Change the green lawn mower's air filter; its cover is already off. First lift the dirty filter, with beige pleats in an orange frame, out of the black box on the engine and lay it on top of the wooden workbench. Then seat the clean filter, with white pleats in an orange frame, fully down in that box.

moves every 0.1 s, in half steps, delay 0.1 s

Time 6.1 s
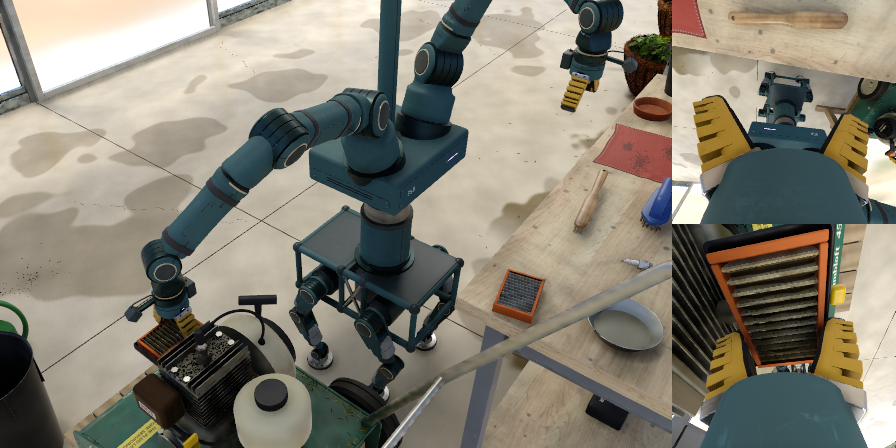C538 R412748477500600500422500563070e471650510 L640660568500600500437500423087e607592643

R502438502
R506418506
R511404511
R517394517
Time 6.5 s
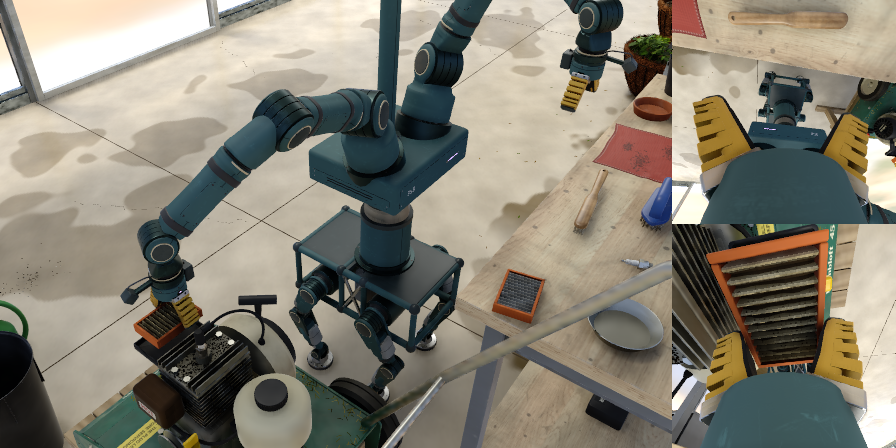C538 R412733478500600500422500563070e474641512 L640660568500600500437500423087e607592643

R528396520
R542402521
R560412522
R576428522
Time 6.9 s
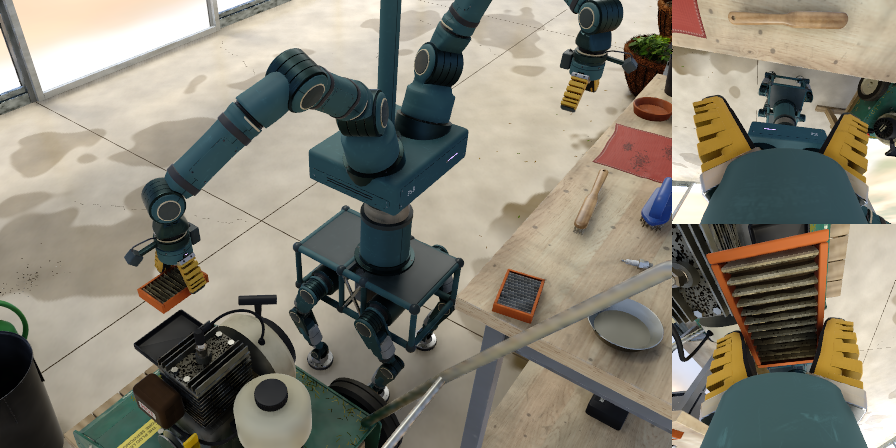C538 R419712482500600500422500563070e481623519 L640660568500600500437500423087e607592643

R590446519500498500500
R602466519502496500500
R607484516502494498500
R611494516
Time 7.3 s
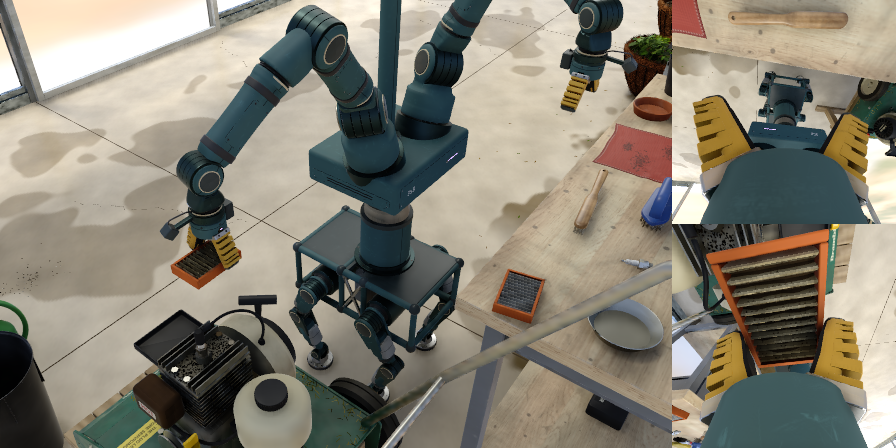C538 R439702486500600500421500562070e491607531 L640660568500600500437500423087e607592643

R611498514500496500500
R611500514500496500500
R609500514500496500500
R607500514500496500500
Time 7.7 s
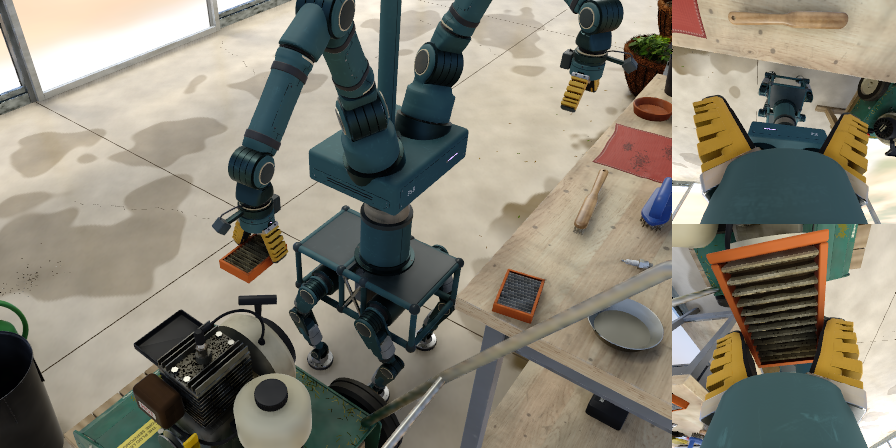C538 R462701490500600500419500559070e495598543 L640660568500600500437500423087e607592643

R607500514
R607500514500498498500
R611500516502496498500
R609500516
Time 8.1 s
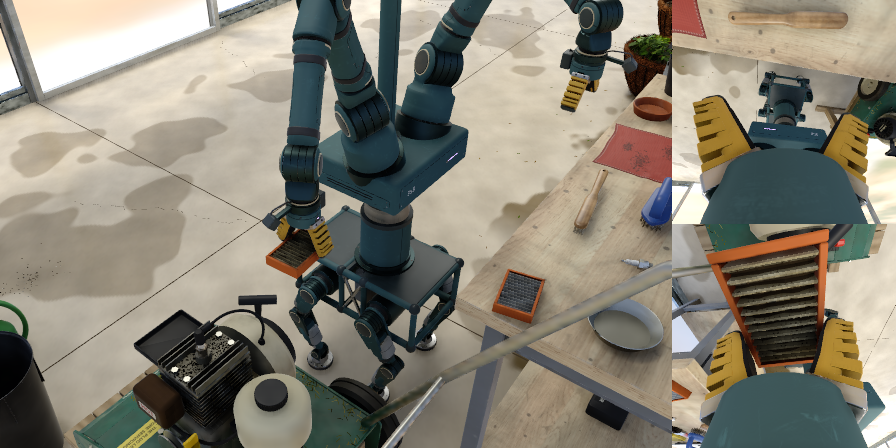C538 R486702493500600500418500557070e494594552 L640660568500600500437500423087e607592643

R605500514500498500500
R607500514500496500500
R609500514
R611500516500496498500
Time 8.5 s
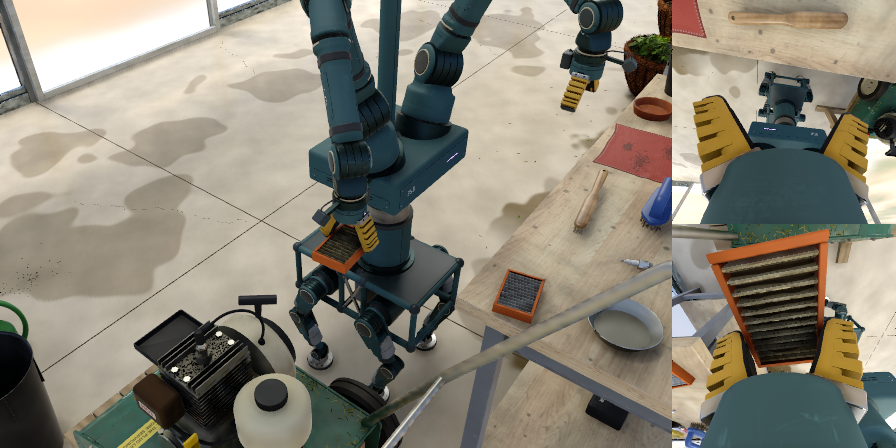C538 R509702496499600500416500555070e495593554 L640660568500600500437500423087e607592643

R609500514
R609498514500496500500
R607498514
R607500514500498500500
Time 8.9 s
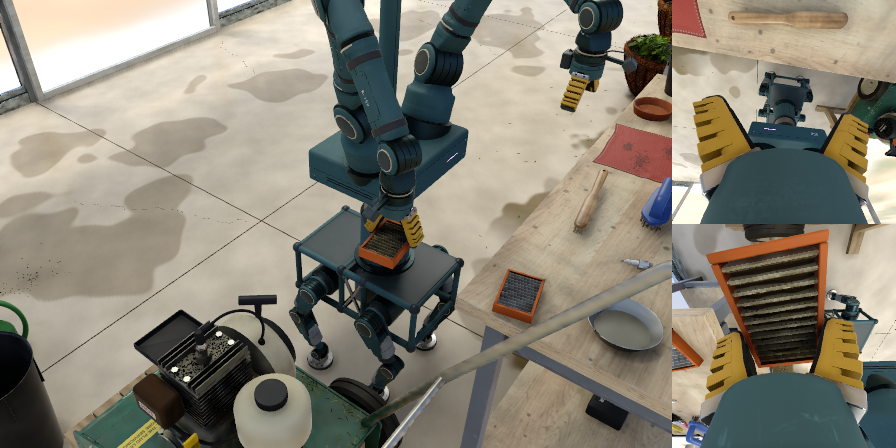C538 R532701499499600500415500553070e501593551 L640660568500600500437500423087e607592643

R607500516500496498500
R609500516500496498500
R607500514500496498500
R609500514
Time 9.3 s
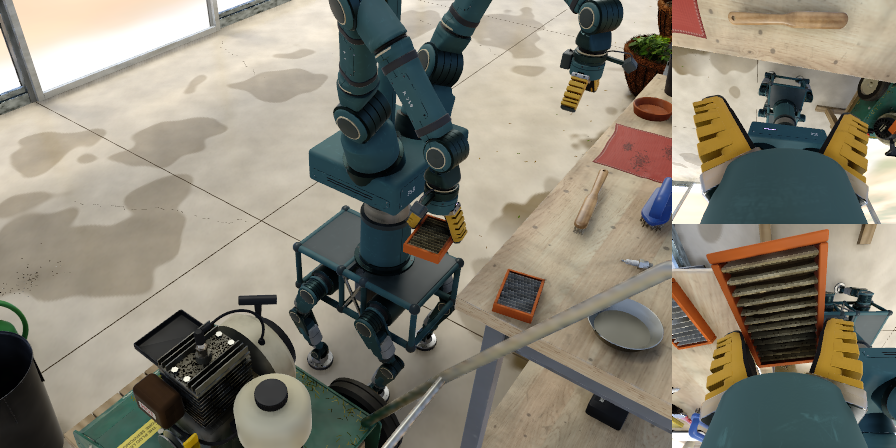C538 R555701502500600500414500551070e511594546 L640660568500600500437500423087e607592643

R609500514500498500500
R609500514500496500500
R607500514
R609504514500496498500
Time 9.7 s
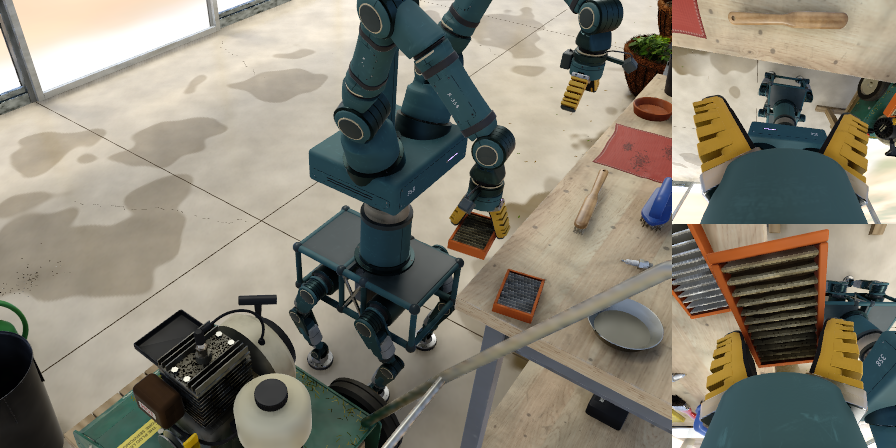C538 R579702505500600500413500549070e525596542 L640660568500600500437500423087e607592643

R609510516500494500500
R607518516
R603530514500498498500
R593540511
